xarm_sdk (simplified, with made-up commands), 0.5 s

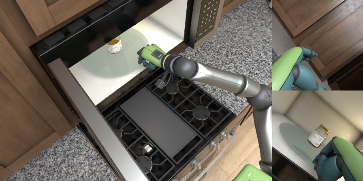R 689 -21 575, 56 18 -81, 77 25 59, 0, tips 21 44 80, 17 47 124, 6 44 74, -10 40 66, -22 39 60. L 296 417 544, 84 -52 17, -49 -86 -15, 96, tips 15 12 123, 21 -106 124, 4 -106 125, -13 -107 122, -28 -104 102. Camera 115 267 1328, 51 -22 -83, -52 -85 -9
right.set_servo_cartesian([689.2, -21.3, 575.4, 143.8, 0.2, 108.0])
right.set_gripper_position(0)
right.move_thumb(21.4, 44.1, 80.2)
right.move_index(17.4, 46.7, 124.0)
right.move_middle(6.0, 43.6, 74.4)
right.move_ring(-9.7, 39.7, 66.5)
right.move_little(-22.4, 38.6, 60.1)
left.set_servo_cartesian([296.0, 416.9, 544.0, -42.3, -76.7, -168.5])
left.set_gripper_position(850)
left.move_thumb(15.0, 12.0, 123.1)
left.move_index(21.1, -105.6, 124.2)
left.move_middle(4.0, -106.2, 125.3)
left.move_ring(-12.6, -106.9, 121.5)
left.move_little(-28.2, -104.4, 102.2)

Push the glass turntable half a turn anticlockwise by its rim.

right.set_servo_cartesian([753.7, -94.0, 571.9, 143.1, 0.4, 101.1])
right.move_thumb(21.6, 44.8, 80.3)
right.move_index(17.4, 45.5, 123.6)
right.move_middle(5.9, 43.4, 74.9)
right.move_ring(-9.7, 39.7, 66.4)
right.move_little(-22.4, 38.6, 60.0)
left.set_servo_cartesian([296.3, 416.8, 544.0, -42.3, -76.7, -168.4])
